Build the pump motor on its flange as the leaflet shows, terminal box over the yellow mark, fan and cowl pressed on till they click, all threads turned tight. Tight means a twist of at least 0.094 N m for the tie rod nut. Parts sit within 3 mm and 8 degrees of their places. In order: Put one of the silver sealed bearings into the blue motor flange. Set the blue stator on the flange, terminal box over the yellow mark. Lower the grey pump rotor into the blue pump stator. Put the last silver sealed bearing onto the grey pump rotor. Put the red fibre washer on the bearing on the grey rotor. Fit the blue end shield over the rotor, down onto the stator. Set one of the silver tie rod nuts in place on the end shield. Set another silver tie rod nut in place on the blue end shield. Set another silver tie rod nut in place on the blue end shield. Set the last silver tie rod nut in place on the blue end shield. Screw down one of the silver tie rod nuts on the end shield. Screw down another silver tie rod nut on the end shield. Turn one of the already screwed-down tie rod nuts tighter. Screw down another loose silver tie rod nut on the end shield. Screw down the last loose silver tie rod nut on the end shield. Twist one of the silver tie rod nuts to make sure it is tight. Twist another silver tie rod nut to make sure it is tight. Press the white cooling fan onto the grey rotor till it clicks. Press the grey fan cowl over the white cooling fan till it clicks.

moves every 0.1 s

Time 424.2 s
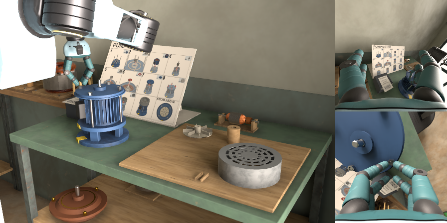C518 R424569542500600500407500464009t519487631i519512631m481512631r481489631e479525490 L369516583593507535535468412112t519566631i519434631m481434631r481566631e326568513

hold
R500499499t500501500i500499500
Rt500501500
hold
hold
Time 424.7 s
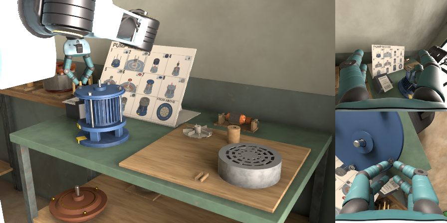C518 R424568542500600500407500464008t519488631i519512631m481512631r481488631e479524490 L369516583593507535535468412112t519566631i519434631m481434631r481566631e326568513

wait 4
R500497498500498500500
R500494498500495500500
R499490498500491500500
R498487498500486500500e501485503
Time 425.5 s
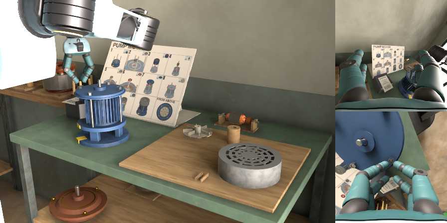C518 R424566542500600500409500459008t519488631i519512631m481512631r481488631e479524490 L369516583593507535535468412112t519566631i519434631m481434631r481566631e326568513

R497485496500476500500e502479504
R497485495500466500500e502481503
R501486491500451500500
R506489488500440500500
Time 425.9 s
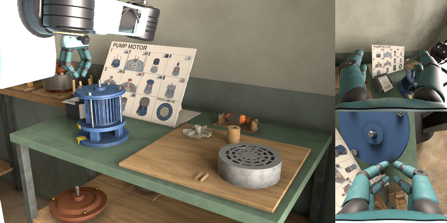C518 R423561541500600500430500429008t519488631i519512631m481512631r481488631e480517491 L369516583593507535535468412112t519566631i519434631m481434631r481566631e327568512

R514493484500432500500
R521496482499429500500
R529498479499428500500
R535500478499427500500
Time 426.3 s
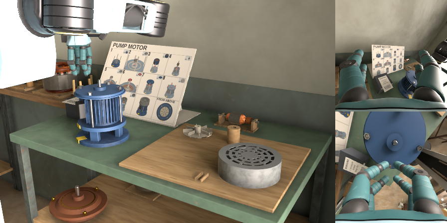C518 R429560536500600500506500400008t519488631i519512631m481512631r481488631e488515487 L369516583593507535535468412112t519566631i519434631m481434631r481566631e327568512

R540500478499427500500
R543500479499428500500
R545499481500428500500
R545500484500428500500
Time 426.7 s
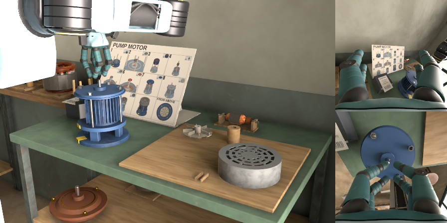C518 R442560530500600500573500432008t519488631i519512631m481512631r481488631e500514477 L369516583593507535535468412112t519566631i519434631m481434631r481566631e327568512

R542500487500428500500
R538500490499428499500
R532503494499428499500
R526506498500427499500
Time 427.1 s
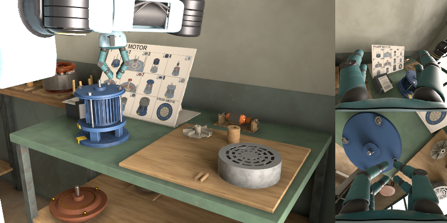C518 R457560525500600500597500522008t519488631i519512631m481512631r481488631e508513468 L369516583593507535535468412112t519566631i519434631m481434631r481566631e327568512

R519508502500427500500
R512508505500429500500
R507508506500438500500
R504508506500451500500
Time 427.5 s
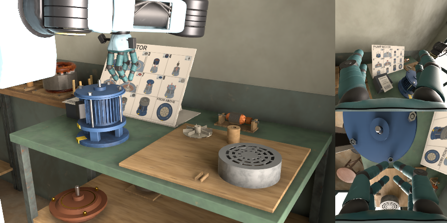C518 R462563527500600500556500583008t519488631i519512631m481512631r481488631e509513466 L369516583593507535535468412112t519566631i519434631m481434631r481566631e327568512

R502506503500470500500
R501503501500486500500
hold
hold
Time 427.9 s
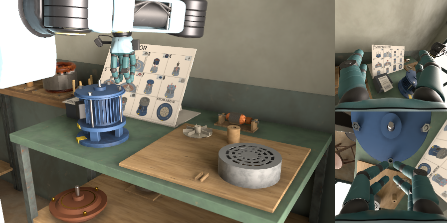C518 R463565528500600500523500597008t519488631i519512631m481512631r481488631e508514467 L369516583593507535535468412112t519566631i519434631m481434631r481566631e327568512

hold
R500502498500498500500
R499505497500497500500
R499508497500495500500
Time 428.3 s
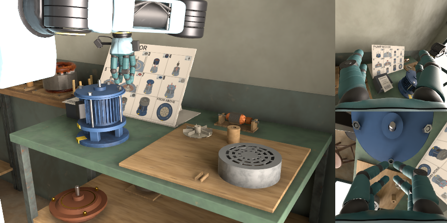C518 R463566528500600500521500598008t519488631i519512631m481512631r481488631e508514466 L369516583593507535535468412112t519566631i519434631m481434631r481566631e327568512

R500508498500495500500
R500507499501496500500
R500505499501497500500
R500503499
